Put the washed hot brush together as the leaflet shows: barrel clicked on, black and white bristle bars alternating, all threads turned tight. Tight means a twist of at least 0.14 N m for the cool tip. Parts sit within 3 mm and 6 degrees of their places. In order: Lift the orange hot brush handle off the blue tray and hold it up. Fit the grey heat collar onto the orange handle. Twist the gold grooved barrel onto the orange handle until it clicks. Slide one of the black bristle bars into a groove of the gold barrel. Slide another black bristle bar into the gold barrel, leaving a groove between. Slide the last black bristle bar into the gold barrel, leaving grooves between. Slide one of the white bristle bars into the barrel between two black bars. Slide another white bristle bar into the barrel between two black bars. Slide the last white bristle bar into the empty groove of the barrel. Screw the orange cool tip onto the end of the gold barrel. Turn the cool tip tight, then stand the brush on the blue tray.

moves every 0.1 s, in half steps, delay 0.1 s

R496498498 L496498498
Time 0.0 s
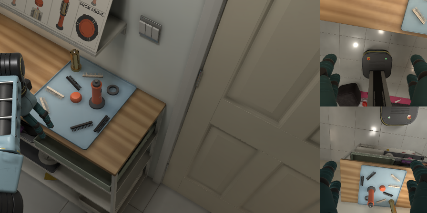C555 R432709373500600500407500536112t519434631i519566631m481566631r481434631e439670299 L359730442500600500593500464111t519566631i519434631m481434631r481566631e287691419

B502498496
B507492487
B514484474
L507502499 B521476461
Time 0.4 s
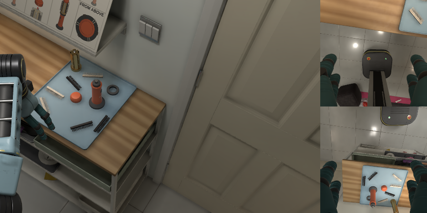C555 R436708371500600500408500539112t519434631i519566631m481566631r481434631e442669296 L366730442500600500592500461111t519566631i519434631m481434631r481566631e296691422

B527468449
B532461439
B536457432
B538454426
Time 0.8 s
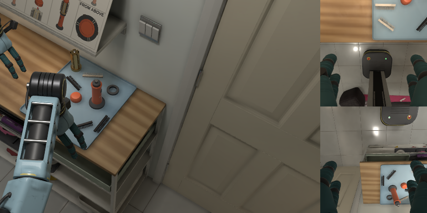C555 R465709357500600500416500555112t519434631i519566631m481566631r481434631e456669282 L408730439500600500584500445111t519566631i519434631m481434631r481566631e334691431

B539451423
B539451423
B538452425
B536455429
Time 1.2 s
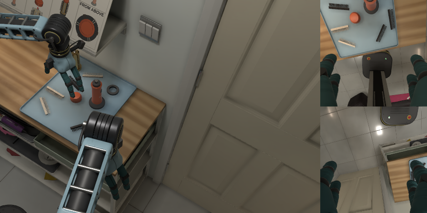C555 R496709331499600500431500572112t519434631i519566631m481566631r481434631e470670260 L459730424499600500569501428111t519566631i519434631m481434631r481566631e385691433

B533460436
B529466446
B523473457
B517481468
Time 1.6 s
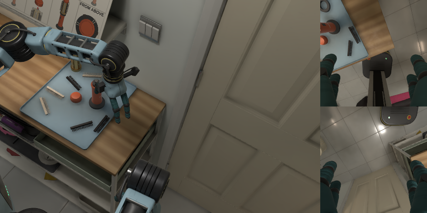C555 R515709308499600500444499583112t519434631i519566631m481566631r481434631e478670242 L494730406499600500556501417111t519566631i519434631m481434631r481566631e422691428

B510489481
hold
hold
hold
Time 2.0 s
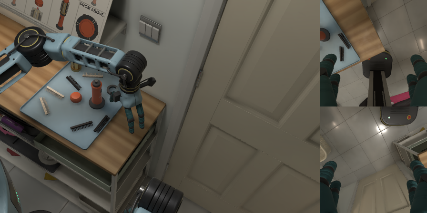C555 R517709303500600500447500585112t519434631i519566631m481566631r481434631e479669239 L500730402499600500554500416111t519566631i519434631m481434631r481566631e429691426

hold
hold
hold
hold
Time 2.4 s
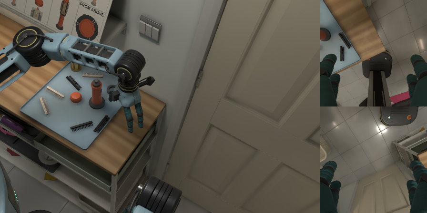C555 R518709303499600500447500585112t519434631i519566631m481566631r481434631e479670239 L500730402499600500554501416111t519566631i519434631m481434631r481566631e429691426

hold
hold
R497506501e501506503 L497506501e503508499
R498520499e501520503 L498520499e503522499
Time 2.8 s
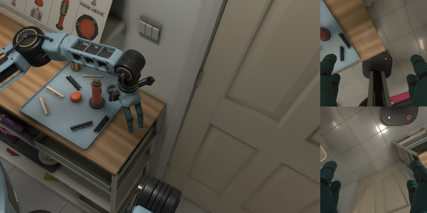C555 R518709303500600500447500584112t519434631i519566631m481566631r481434631e479670239 L500730402500600500554500416111t519566631i519434631m481434631r481566631e429691426

R498538499e501536503 L498540499e503540499
R497554501e502550501 L497556501e502552501
R497564501e503556499 L497564501e501558503
R497560501e502554501 L496558500e502556501
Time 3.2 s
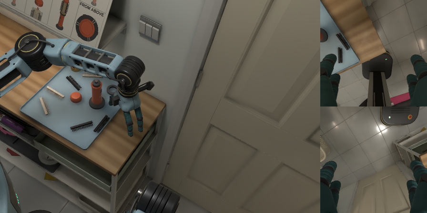C555 R518717303500600500447500584112t519434631i519566631m481566631r481434631e479677239 L500739402499600500554500416111t519566631i519434631m481434631r481566631e429699426

R496554500e502552501 L496554500e500554500
R496550500e501552503 L496550500e501554498
R496550500e501554503 L497552501e501556498
R497546501e500552504 L497546501e502554496
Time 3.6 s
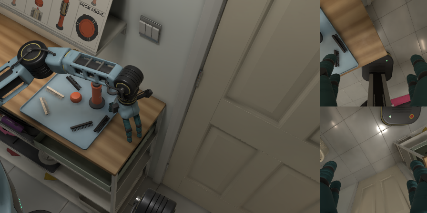C555 R518727303500600500447500584112t519434631i519566631m481566631r481434631e479686239 L500748402500600500554500416111t519566631i519434631m481434631r481566631e429708426

R497532501e499540506 L497532501e502542494
hold
hold
hold
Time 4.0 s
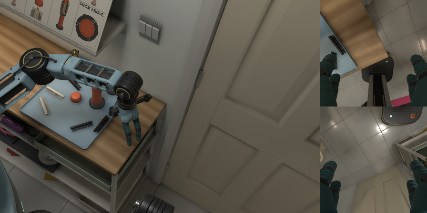C555 R518731303500600500447500584112t519434631i519566631m481566631r481434631e479691239 L500752402499600500554500416111t519566631i519434631m481434631r481566631e429713426

hold
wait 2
R497504501502498501500
R494514504506496507500e504506495
R491532507514492513500e505514489
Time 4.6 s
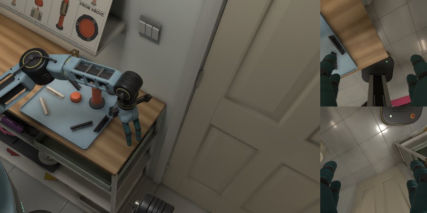C555 R518731303499600501446499584112t519434631i519566631m481566631r481434631e479692239 L500752402499600500554500416111t519566631i519434631m481434631r481566631e429713426

R484554513524488521500e505522483
R479572519534484528500e507534475
R468588530544482534500e509546469
R456596542555482539500e511556465
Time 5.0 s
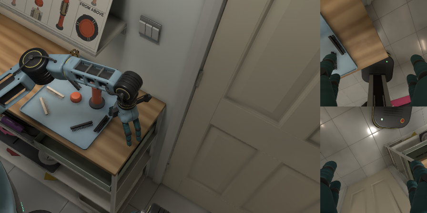C555 R515741306486598514441480579112t519434631i519566631m481566631r481434631e480697235 L500752402500600500554500416111t519566631i519434631m481434631r481566631e429713426

R445600557566486544500e511566463
R440596574579498545500e514584462
R446584596588516549500e518606462
R470568620589544556500e524636465
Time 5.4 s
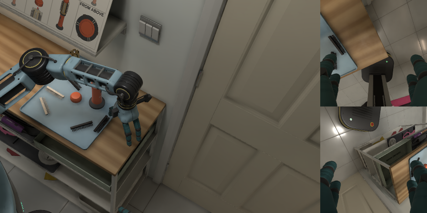C555 R506757317461579547448438559112t519434631i519566631m481566631r481434631e482710228 L500752402500600500554500416111t519566631i519434631m481434631r481566631e429713426

R506552639582570568500e536668483
R537542653567584583500e541684505
R550536663550586596500e545684537
R542536670538578605500e546672565
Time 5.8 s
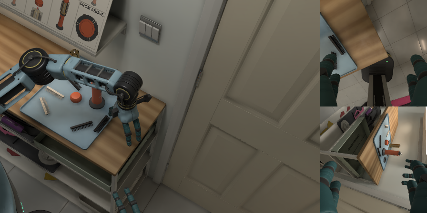C555 R507765340465531588499406533112t519434631i519566631m481566631r481434631e489740228 L500752402500600500554500416111t519566631i519434631m481434631r481566631e429713426

R522538677528566612500e543660592
R491542683521554613500e540644615
R457542686514540610500e536626635
R423538685506528603500
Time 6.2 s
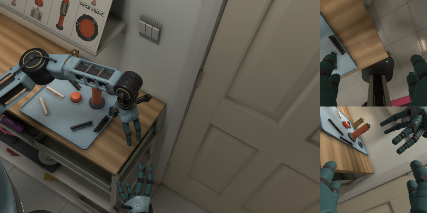C555 R511771371489502599565425508112t519434631i519566631m481566631r481434631e496765246 L500752402500600500554501416111t519566631i519434631m481434631r481566631e429713426

R395534675499518593500
R374526657493512582500e516558650
R364522635490506570500e510536644
R362514613489504556500e507518631
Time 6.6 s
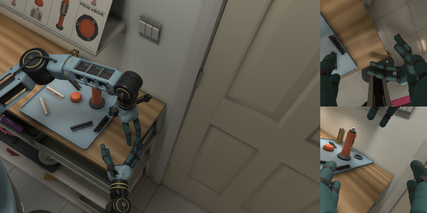C555 R494777399500500600595468500112t519434631i519566631m481566631r481434631e498777271 L500752402499600500554500416111t519566631i519434631m481434631r481566631e429713426

R370510590489502545500e502508618
R384506568489500535500e499502600
R405504549491500527500e497496577
R430504531492500518500e498494556
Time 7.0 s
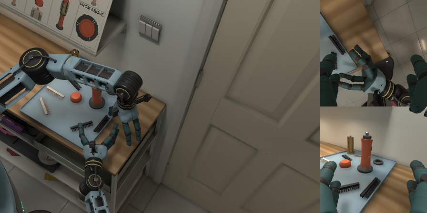C555 R472779414500506600600494500112t519434631i519566631m481566631r481434631e497779288 L500752402499600500554500416111t519566631i519434631m481434631r481566631e429713426

R458502517
R480500507
hold
hold
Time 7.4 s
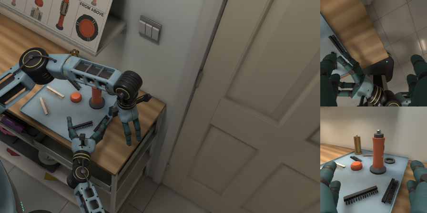C555 R465780417500509600600500500112t519434631i519566631m481566631r481434631e496779293 L500752402500600500554500416111t519566631i519434631m481434631r481566631e429713426

hold
hold
hold
R499498497
hold
hold
R496498498
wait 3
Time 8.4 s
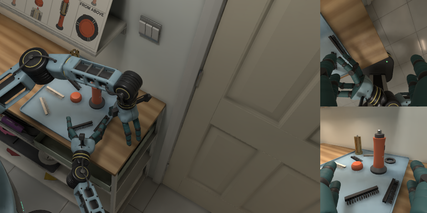C555 R465779417500509600600500500112t519434631i519566631m481566631r481434631e496778292 L500752402500600500554500416111t519566631i519434631m481434631r481566631e429713426

R499498502t500508500i500492500m500492500r500508500 Lt500492500i500508500m500508500r500492500
R501496507t500512500i500488500m500488500r500512500e495504507 Lt500488500i500512500m500512500r500488500
R502494516t500511500i500489500m500489500r500511500e492506514 Lt500489500i500512500m500511500r500488500
R501494524t500511500i500489500m500489500r500511500e489506519 Lt500489500i500511500m500511500r500489500
R502494531t500511500i500489500m500489500r500511500e486508527 Lt500489500i500511500m500511500r500489500
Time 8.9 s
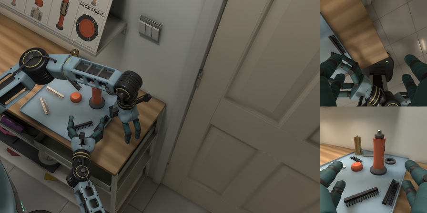C555 R465779419500509600600500500092t519446631i519554632m481554632r481446631e495779294 L500752402500600500554500416091t519554631i519446631m481445631r481554631e429713426

R503494534t500511500i500489500m500489500r500511500e483510530 Lt500489500i500511500m500511500r500489500
R504494537t500509500i500490500m500490500r500511500e478514530 Lt500489500i500511500m500511500r500489500
R503496538t500504500i500496500m500496500r500504500e476514531 Lt500496500i500510500m500510500r500490500
R503498538t500503500i500496500m500496500r500504500e480508533 Lt500496500i500504500m500504500r500496500
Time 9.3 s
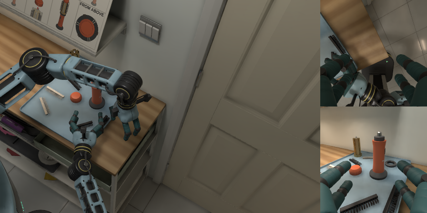C555 R466778425500509600600500500067t519459631i519542632m481542632r481458632e492781299 L500752402500600500554500416065t519540631i519458631m481458631r481542631e429713426

R503502538t500503500i500495500m500495500r500505500 Lt500497500i500504500m500504500r500496500
R504502537t500514498i500479497m500479497r500521497 Lt500491499i500512499m500512499r500488499
R506504537500500500500t500505499i500492499m500492499r500508499 Lt500498500i500502500m500503500r500498500
R506504537t500496500i500504500m500504500r500496500
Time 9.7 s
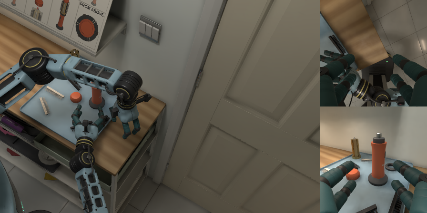C555 R467779432500509600600500500046t519468631i519531631m481531631r481469631e489781305 L500752402500600500554500416050t519534631i519467631m481467631r481533631e429713426

R504506537
R507506535
R507506535
R507506534
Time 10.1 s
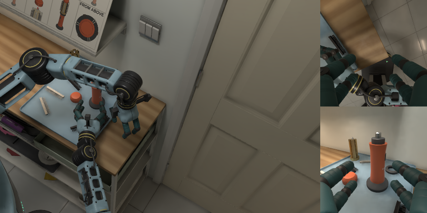C555 R468780438499509600600500501060t519461631i519538631m481538631r481462631e487780310 L500752402500600500554500416055t519536631i519464631m481465631r481536631e429713426

R507506529
R506506522
R503504514
R501502507
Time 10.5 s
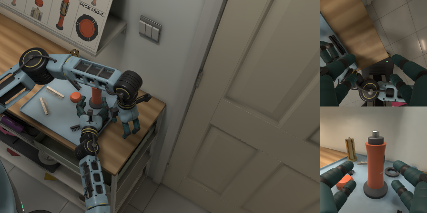C555 R469781444499509600600500501061t519461631i519539631m481539631r481462631e485779314 L500752402500600500554500416055t519536631i519464631m481465631r481536631e429713426

hold
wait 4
L497498497
hold
hold
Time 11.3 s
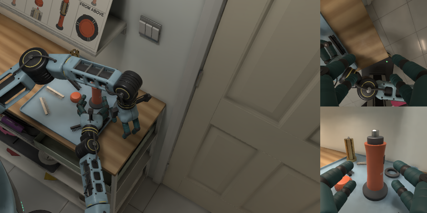C555 R469781444499509600600500501061t519461631i519539631m481539631r481462631e485779315 L500752402500600500554500416055t519536631i519464631m481465631r481536631e429713426

L497498497
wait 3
R501498509
R504498521
R505498535
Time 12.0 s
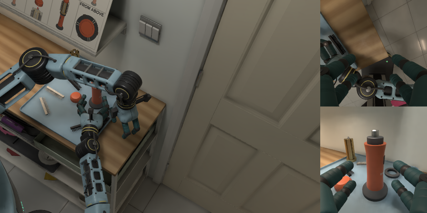C555 R469781446499509600600500501061t519461631i519539631m481539631r481462631e484779316 L500752402500600500554500416055t519536631i519464631m481465631r481536631e429713426

R504500541
R502500542
R500502541t500506500i500494500m500494500r500506500
R498502534t500512500i500488500m500488500r500512500
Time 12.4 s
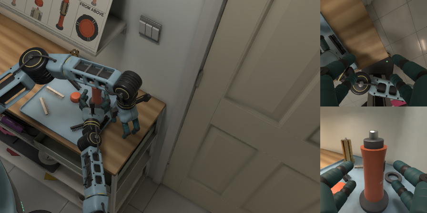C555 R470782453499509600600500501059t519462631i519538631m481538631r481463631e481776322 L500752402500600500554500416055t519536631i519464631m481465631r481536631e429713426

R500500526t500512500i500488500m500488500r500512500
R498498514t500512500i500488500m500488500r500512500
Rt500505499i500492498m500492498r500508498
Rt500516495i500474491m500475491r500524491
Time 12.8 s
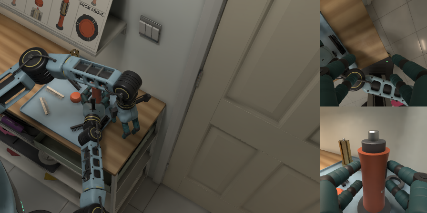C555 R470782457499509600600500501038t519474631i519528632m481527632r481474631e478775326 L500752402500600500554500416055t519536631i519464631m481465631r481536631e429713426

Rt500528487i500458477m500459478r500540478
Rt500533483i500452470m500454471r500546471
R499498497t500531485i500453471r500545472
hold
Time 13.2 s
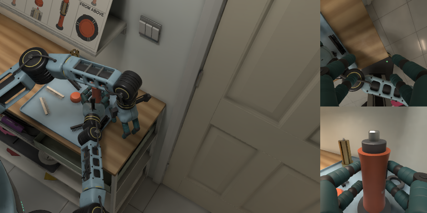C555 R470782457500509600600500500034t519476630i519526631m481525631r481476630e478775326 L500752402500600500554500416055t519536631i519464631m481465631r481536631e429713426

Rr500544473
R499494497
R499488497
R499478497 L499504497
R499466497 L497514497
R498462495 L496538498500502500500
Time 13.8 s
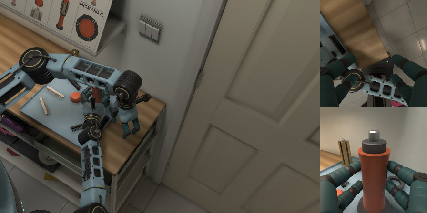C555 R470780457500509600600500500034t519476630i519526631m481525631r481476630e479773326 L500753402500600500554500416055t519536631i519464631m481465631r481536631e429713426

R497462492e523476501 L496570505500506500500
R494472489 L495602522500512500500
R490478483 L495626541500520500500
R486484477 L493632567500530500500
